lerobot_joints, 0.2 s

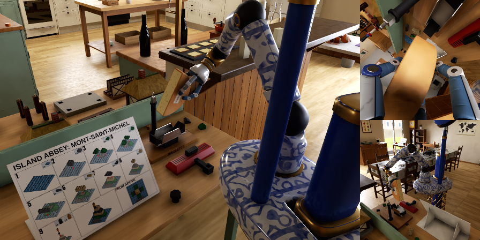R joints -18 34 -23 102 64 83 119, 483 196 1053, -18 78 -60, -92 -36 -18, 45, tips 0 -46 147, 20 13 144, -18 13 145. Torso joints 575. Base. Camera -546 583 1573, 81 -30 -51, -34 -94 2
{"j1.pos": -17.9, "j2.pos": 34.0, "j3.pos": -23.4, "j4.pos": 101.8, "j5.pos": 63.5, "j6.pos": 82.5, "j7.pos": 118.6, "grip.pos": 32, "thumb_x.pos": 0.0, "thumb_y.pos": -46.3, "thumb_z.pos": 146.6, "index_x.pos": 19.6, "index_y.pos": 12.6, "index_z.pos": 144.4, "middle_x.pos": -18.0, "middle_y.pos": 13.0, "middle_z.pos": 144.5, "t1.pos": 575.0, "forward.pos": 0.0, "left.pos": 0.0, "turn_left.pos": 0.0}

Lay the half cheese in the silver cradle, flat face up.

{"j1.pos": -15.2, "j2.pos": 40.2, "j3.pos": -22.4, "j4.pos": 99.3, "j5.pos": 65.2, "j6.pos": 81.7, "j7.pos": 114.2, "grip.pos": 21, "thumb_x.pos": 0.0, "thumb_y.pos": -19.2, "thumb_z.pos": 139.5, "index_x.pos": 17.2, "index_y.pos": -3.5, "index_z.pos": 139.9, "middle_x.pos": -16.7, "middle_y.pos": -3.7, "middle_z.pos": 139.9, "t1.pos": 575.3, "forward.pos": 0.1, "left.pos": 0.0, "turn_left.pos": 0.0}
